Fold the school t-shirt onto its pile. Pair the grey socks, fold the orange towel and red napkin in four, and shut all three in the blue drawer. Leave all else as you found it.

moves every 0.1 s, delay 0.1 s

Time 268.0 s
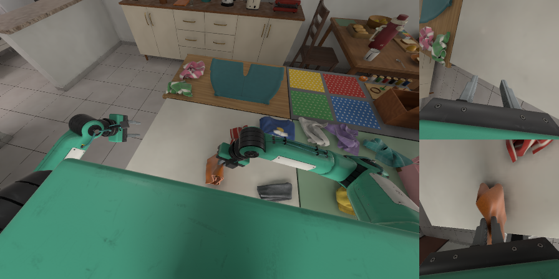C558 R512641304464593508591536481009e622611279 L413639348531579553492557418046e360616236 E512558

R518510495501500505500
R517511495501500505500
R517512496501500506500
R517512496501500506500e521494473
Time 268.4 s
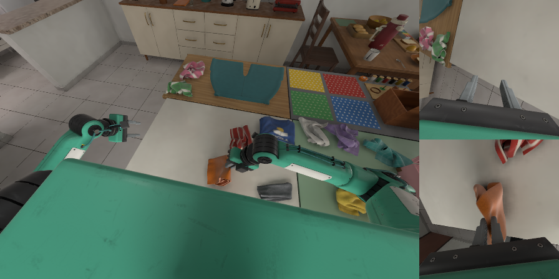C558 R519645303459591509589542481009e629611270 L413639348531579553492557418046e360616236 E512558

R516513496502500505500e519493475
R516513495502500505500
R515513496501500505500
R515514496501500505500
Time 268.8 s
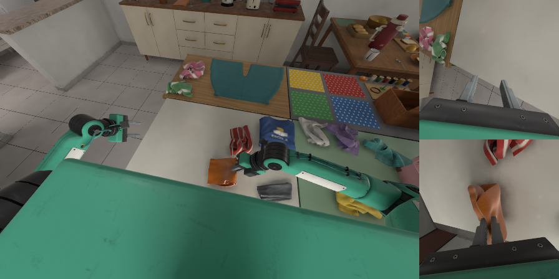C558 R526651301452587510585549483009e638608259 L413639348531579553492557418046e360616236 E512558

R515514496501500505500
R515514496501500505500
R515514496501500504500
R515514496501500504500
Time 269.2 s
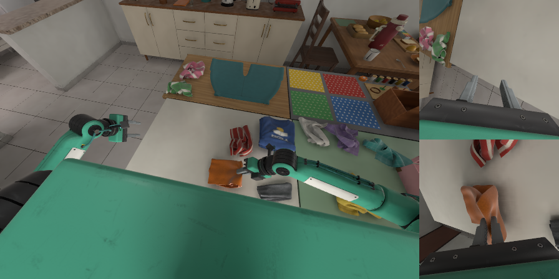C558 R532658300446583511581556483009e643606249 L413639348531579553492557418046e360616236 E512558

R514515496501500504500
R514515496501500504500
R514515496501500503500
R512513497501500503500
